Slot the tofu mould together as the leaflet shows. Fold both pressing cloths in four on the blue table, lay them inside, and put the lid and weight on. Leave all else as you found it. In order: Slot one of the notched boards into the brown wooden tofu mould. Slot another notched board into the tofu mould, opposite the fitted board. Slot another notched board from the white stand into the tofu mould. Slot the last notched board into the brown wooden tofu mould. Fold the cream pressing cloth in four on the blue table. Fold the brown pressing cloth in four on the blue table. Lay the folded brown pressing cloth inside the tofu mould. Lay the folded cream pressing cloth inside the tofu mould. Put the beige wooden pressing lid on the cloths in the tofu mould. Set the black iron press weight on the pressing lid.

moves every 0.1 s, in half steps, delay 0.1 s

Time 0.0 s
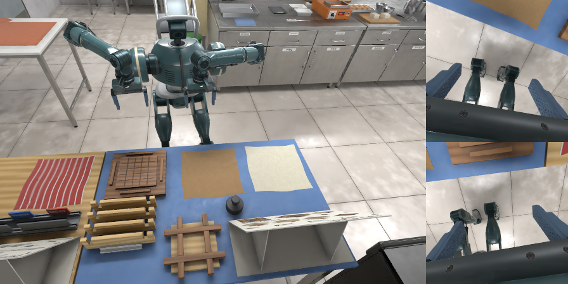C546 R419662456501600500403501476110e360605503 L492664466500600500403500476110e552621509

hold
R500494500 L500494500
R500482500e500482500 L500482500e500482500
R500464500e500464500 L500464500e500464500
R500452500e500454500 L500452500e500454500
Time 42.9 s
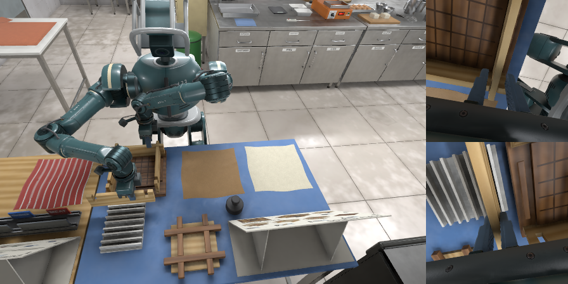C546 R435689363501600500488500599012e367648393 L438686425495600499487501599033e508602410

R517412517504500470500e473466512 L561442456494502546500
R525426523506500454500e460496522 L568446450495502555500
R532434528508500442500 L571446447495500557500
R535436530508500435500 L565448447492500558500
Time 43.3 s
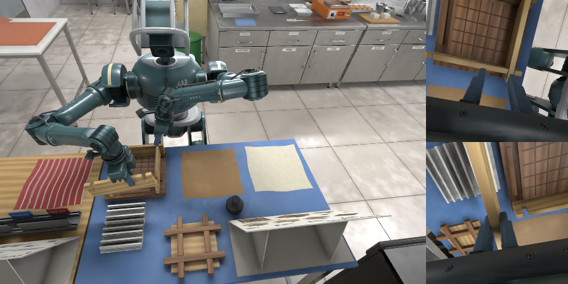C546 R438670366521598502488500599012e362640395 L449673416464593495487500599036e542604415

R533436532508498432500e455544533 L555452447492500558500
R532434531510498433500 L545458447495500557500
R532432531510500433500 L533464447494500559500
R532430531508500432500 L524468448492500561500
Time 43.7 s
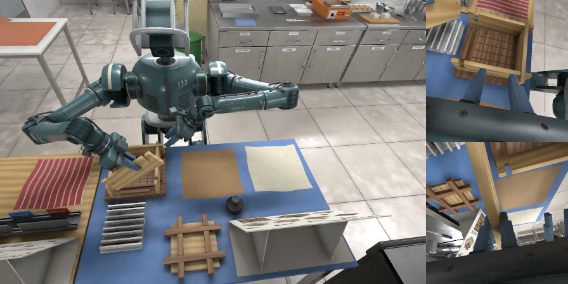C546 R445656373565576508487500599012e352648402 L462663405428569491488500599036e573625431

R529430531507500434500 L521472448492500561500
R526428531508498435500 L520472447492500561500
R526426531510498433500 L521472448492500561500
R520436526508500439500 L519476454493500553500
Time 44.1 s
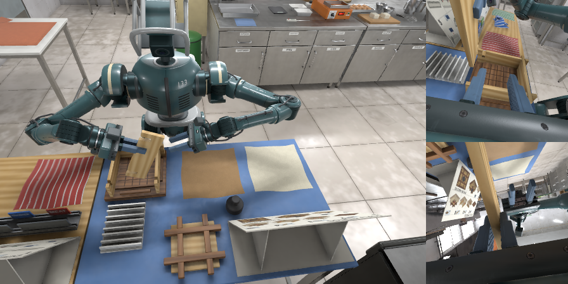C546 R452641380593536512487500599012e346658409 L467657394406531488488500599036e582646441

R515450520506500454500 L515482466494500539500
R508468512503500471500 L509488479496500525500
R505486507500500487500
L500500500
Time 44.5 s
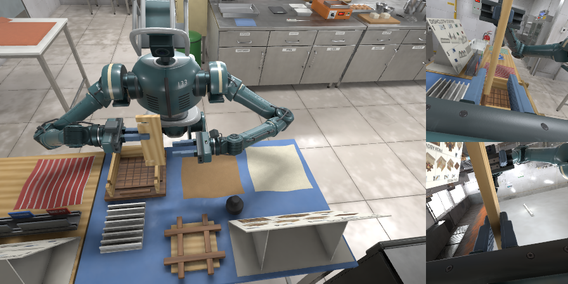C546 R455630384599502513487500599012e347668413 L471653386401502487487500599036e580663444

R500500500 L499500502500500500500
hold
L493502499e493514497
L481504495e484522487
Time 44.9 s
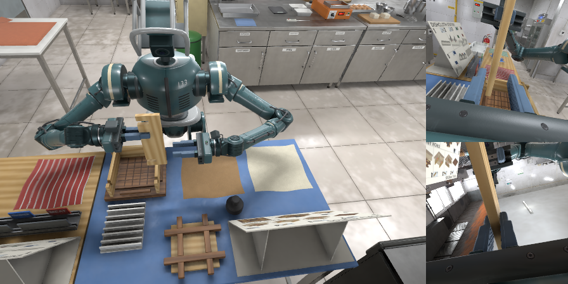C546 R455629384599500513487500599012e347668413 L471653386401500487487500599036e579664444

L469504491499502502500e476526476
L459504487e471524466
L453504488e468520464
L452500492
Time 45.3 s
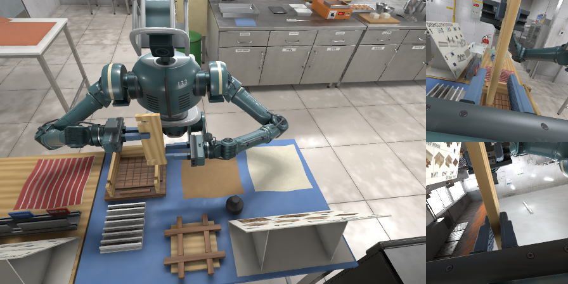C546 R455630384599500513487500599012e347668413 L464654384401500488488501599036e575669439

L460500496
L471500497
L481500498500500500464
hold
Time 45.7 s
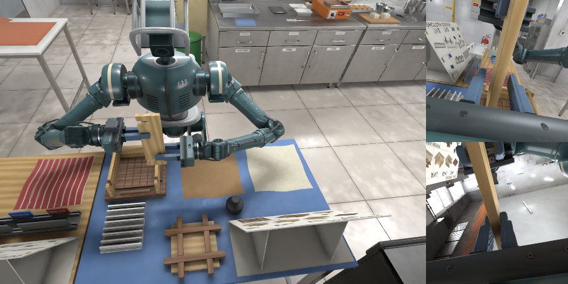C546 R455630384599500513487500599012e347668413 L456654383401500488488501599036e570670433

hold
hold
hold
hold
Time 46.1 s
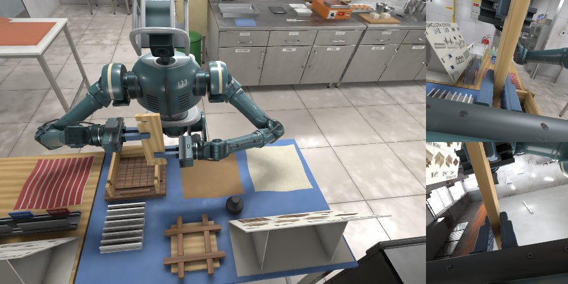C546 R455629384599500512488501599012e347668413 L455654383401500488488501599012e569670432

R499500502501498498522
hold
hold
hold
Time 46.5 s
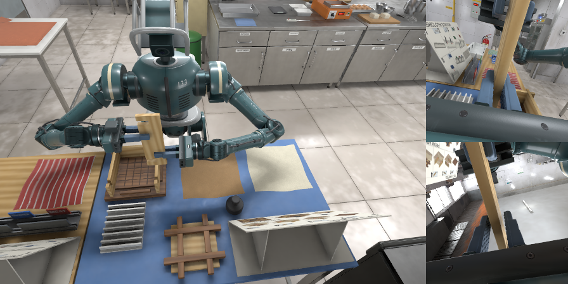C546 R455630384599500513487500599028e347668413 L455654383401500488488501599012e569670432

hold
hold
R488498498
R467498497 L503500500
R435500492 L507500501
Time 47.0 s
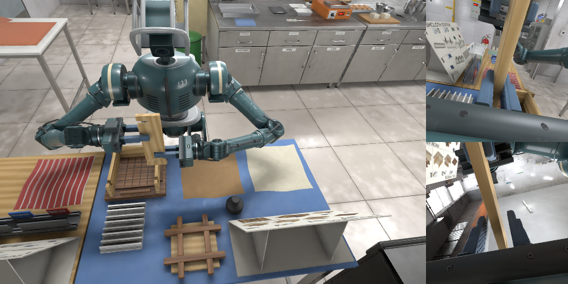C546 R454629384599500513487500599034e347668414 L455654383401500488488501599012e569670432

R408502487 L510500500
R395504487501500506526 L509498502
R395508487499500514500 L509498502
R406516489496498527500 L507502501501500496500
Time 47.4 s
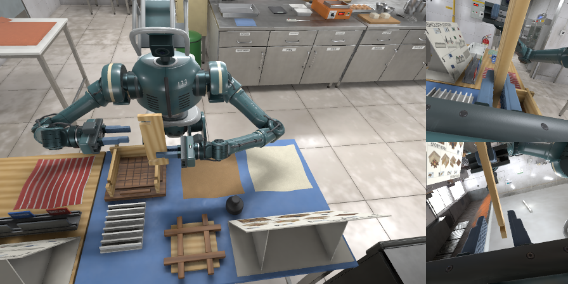C546 R436630382599501512488500599040e338667423 L457654383401500488488501599012e570670434

R421528490495498545500 L503506500503500487500
R428536491493500556500 L492510501504500473500
R431538491492500561500 L480516499505500455500
R429540492493500563500 L474522497505500445500e487374446
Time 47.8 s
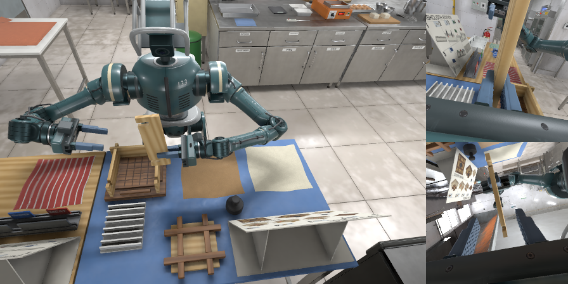C546 R419635379595530512487500599060e333657427 L457655383401510488488500599012e572664432

R429538492493500563500 L474524497506500441500e473368445
R428536491493500563500 L474522497509500438500
R426534490491500562500 L478520495507498437500
R425534491491500562500e502466491 L478520495507498437500
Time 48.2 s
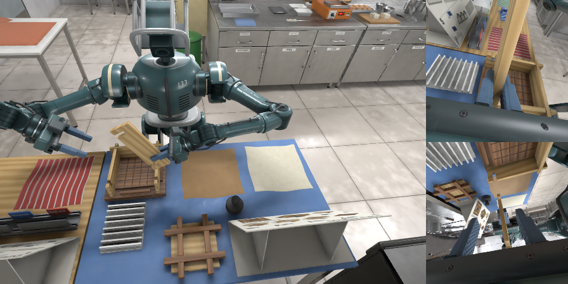C546 R403643378571570509487500599060e333650423 L451660383414550490489499599012e566637421

R425532491493500563500e497452497 L480518497506498438500
R427530492492500561500e495456503 L481516498506500441500
R429526492493500556500e492454509 L483514499507500444500e444458481
R437522493494500552500e492446517 L483510499506500448500e395446480
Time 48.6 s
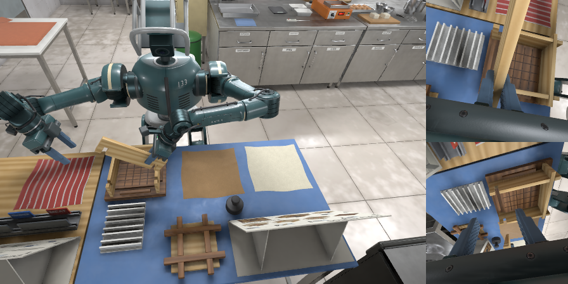C546 R387650375533594504487500599060e333642422 L447664382446584493488500599012e547617411

R448516494495500542500e493454518 L481512498507500444500e378442486
R461512497496500530500e494466513 L481514498507500444500e374456491
R478508498497500516500 L487532500505498455500
L494542501502500468500
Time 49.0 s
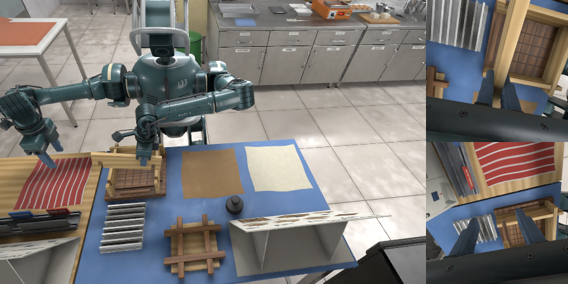C546 R376654374502600501487500599060e332633425 L443667382484599498487500599012e523607408

L500542500501500483500
L500534500501500493500
L500520500
hold
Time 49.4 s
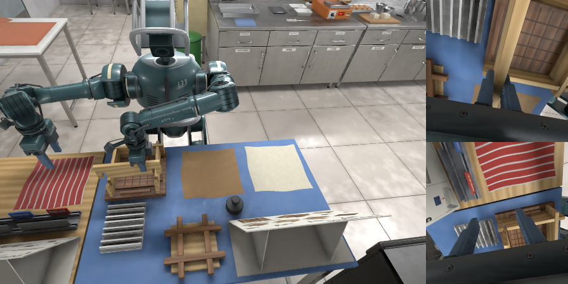C546 R375654374500600500487500599060e332632426 L443675382500600500486500599012e513609406

hold
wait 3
R501500498
hold
hold
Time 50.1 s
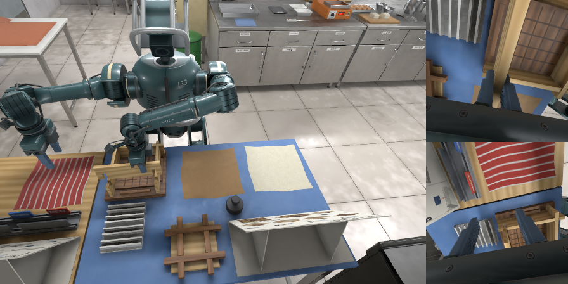C546 R375654374500600500487500599060e332632426 L443676382500600500487500599012e513610406

hold
L500504500
L500508500
L500516500499500502500
L498520499497500503500
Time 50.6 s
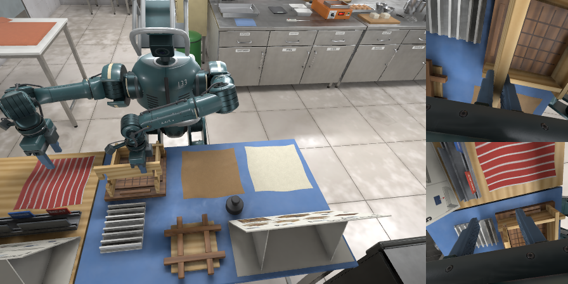C546 R376654374500600500487500599060e332632426 L443677382500600500487500599012e513610406

L500524500
L500526500
L500532500e495508496
L500538500
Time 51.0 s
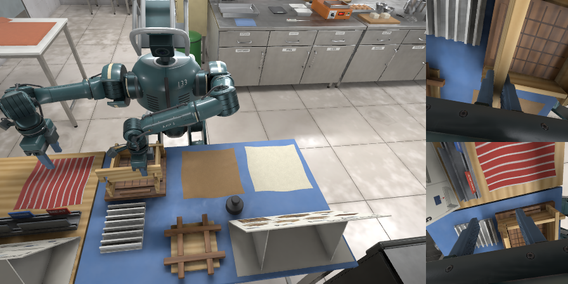C546 R376654374500600500487500599060e332632426 L443682381499600499487501599012e513612405

L500542500
L500546500
L500542500
L500536500
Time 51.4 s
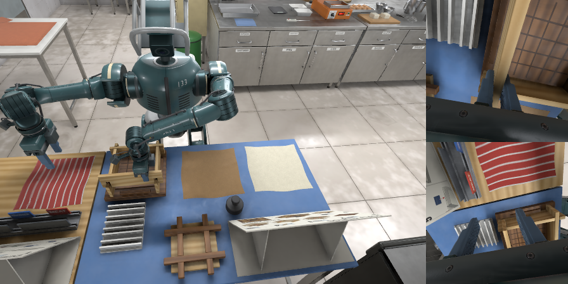C546 R376654374500600500487500599060e332632426 L443691381499600499487501599012e512616404

L500530500
L500526500
L500518500
L499512502e494500501
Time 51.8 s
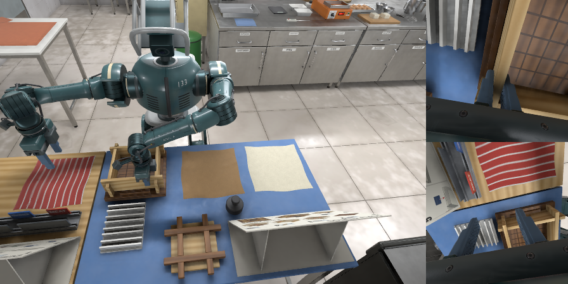C546 R376654374500600500487500599060e332632426 L443698381499600499487501599012e512620402

hold
L500500500
hold
hold
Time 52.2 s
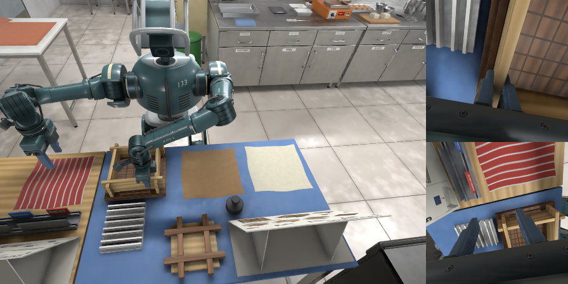C546 R376654374500600500487500599060e332632426 L443700381499600499487501599012e511620402

L500500500500500500516
hold
hold
hold
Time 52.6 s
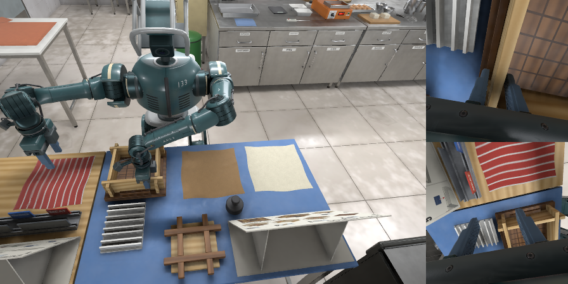C546 R376654374500600500487500599060e332632426 L443700381499600499487501599028e511620402

L500490500
L500474500
L500454500
L501434498
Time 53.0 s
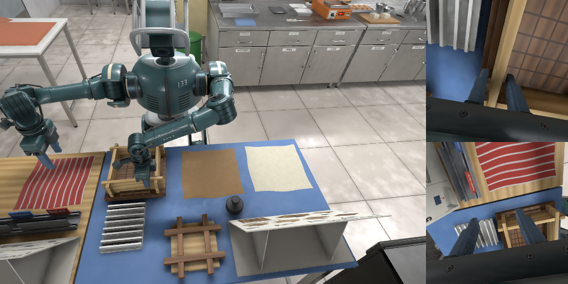C546 R376654374500600500487500599060e332632426 L443696381499600499487501599028e511619403

R504502501 L514428498500500500532e518462512
R510504500 L534440496e536464513
R527510498 L562462493500502500500e557476512
R547520499 L590484490501504498500e580490513
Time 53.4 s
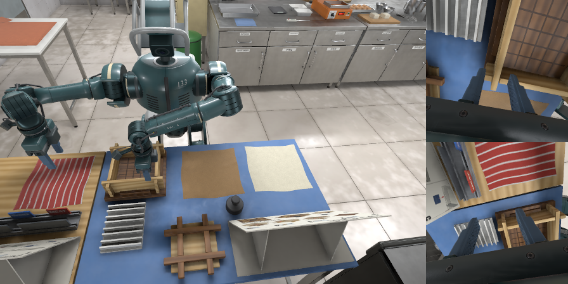C546 R377655374500600500487500599060e332632425 L447683381499600498487502599042e516612405

R571528498500502500500 L610498488501504498500e594498517
R591536499 L615504487501504498500e599502523
R602542497500502500500 L615504487503504500500e594504529
R605544497500502500500 L615504487503504500500e591506534
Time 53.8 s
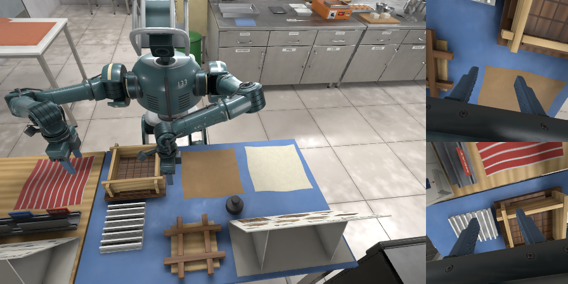C546 R393662374500600500488500599060e336632419 L470682379499600499490501599060e535611409

R605542497500502500500 L601504489501504498500
R607542498500502500500 L577504493
R608544497500502500500 L547504496
R608544497498504499500e571504444 L520500498
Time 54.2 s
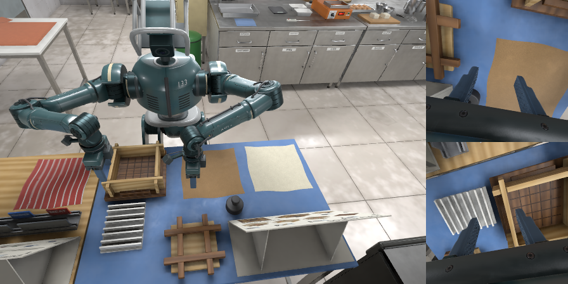C546 R416671373499600500490500599060e348633405 L490683377500600500492500600060e551613416

R605542497e577500449
R605542497
R594538498
R571528498500502500500
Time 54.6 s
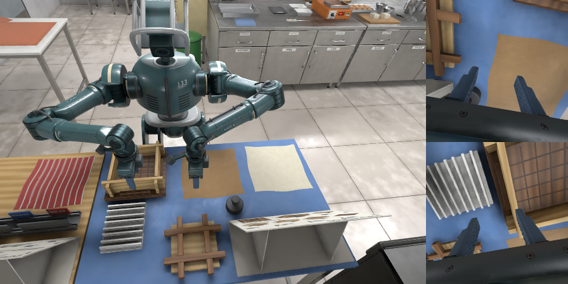C546 R439680373499600500491500600060e365634394 L491683377500600500492500600060e553613416

R541518500
R518508499
hold
hold
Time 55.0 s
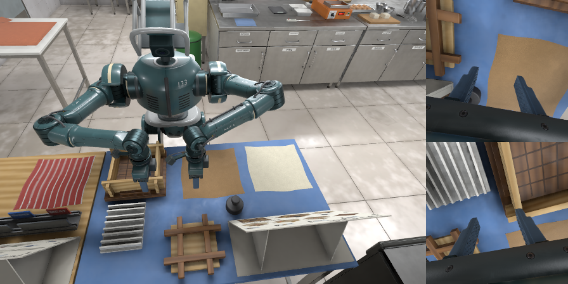C546 R447683373499600500492500600060e374636390 L491683377500600500492500600060e553613416

hold
hold
hold
R497500500
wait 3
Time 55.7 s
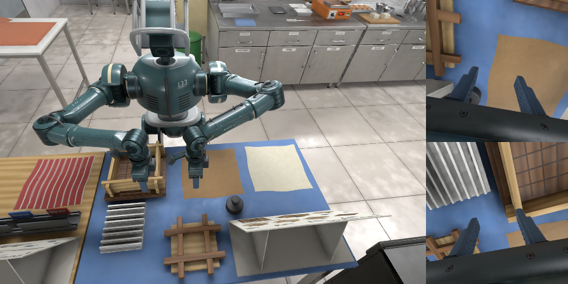C546 R446683373499600500492500600060e374636390 L491683377500600500492500600060e553613416

B500501500
B499503500
B498505500
B498508500
B498512500
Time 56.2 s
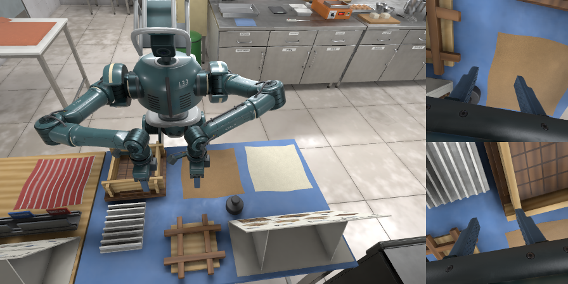C546 R448683374499600500492500600060e375636390 L492683377500600500492500600060e554613417

B497515500
B495517500
B495519500
B494522500
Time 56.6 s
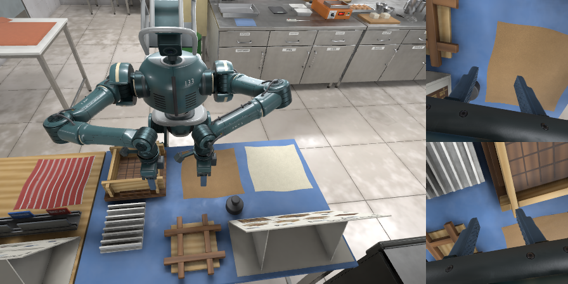C546 R454683376499600500492500600060e380636392 L499683380500600500492500600060e559613419

B494525501
B493527501
B493529500
B492531500
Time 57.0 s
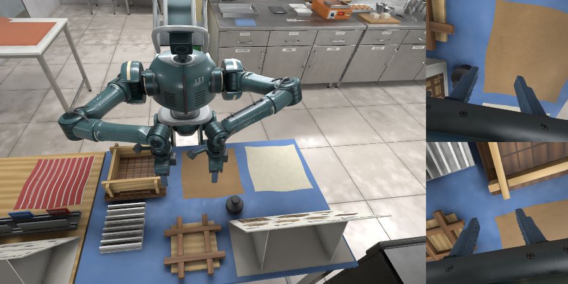C546 R464683380499600500492500600060e390636396 L509683384500600500492500600060e569613423

B492533500
B491534500
B491536500
B491537500
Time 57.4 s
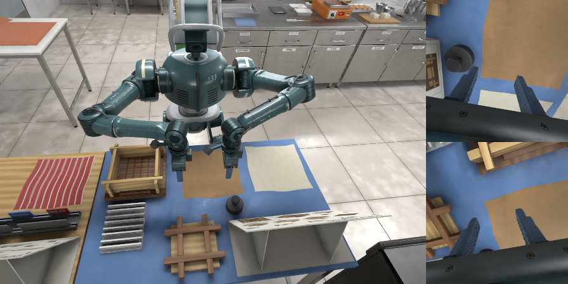C546 R478683385499600500492500600060e404636401 L523683389500600500492500600060e583613428

B491538500
B490539501
B490540501
B490540500
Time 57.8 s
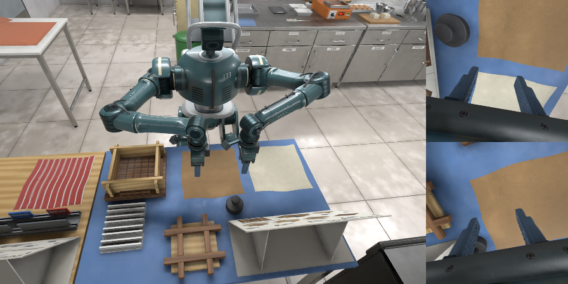C546 R494683391499600500492500600060e419636407 L539683395500600500492500600060e598613435

B490540500
B490540500
B490540500
B490540500
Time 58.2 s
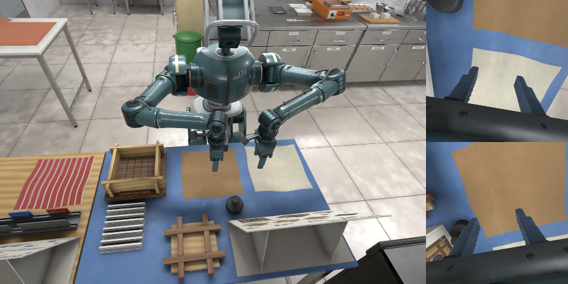C546 R511683398499600500492500600060e436636414 L555683402500600500492500600060e615613441

B490540501
B490538501
B490537500
B491536500
